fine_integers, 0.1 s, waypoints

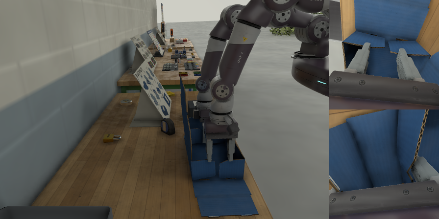R 480 -141 20, 2 14 -99, -1 99 14, 94. L 473 135 83, 0 0 -100, 100 0 0, 55. Base. Camera 629 848 505, 1 -94 -34, -100 0 -4
48042,-14148,2017,-180,31172,2204,9378,47277,13494,8346,-22221,-22111,1,5506,0,0,0

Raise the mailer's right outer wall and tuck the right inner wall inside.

48039,-14072,1843,-153,31164,2203,9391,47474,13491,7546,-22195,-22079,120,5643,64,49,-7
